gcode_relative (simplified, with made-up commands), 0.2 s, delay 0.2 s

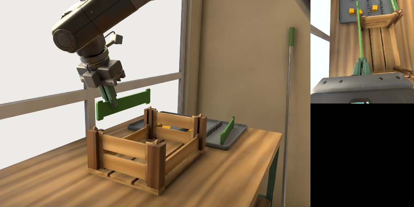R 597 323 173, 27 -35 -90, -78 -62 0, 5. Base. Camera -106 479 331, 91 -36 -22, -37 -93 2

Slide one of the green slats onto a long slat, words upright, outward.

G91 G1 X0.0 Y-0.4 Z-2.1 A-0.6 B-0.1 C0.0 S0.0
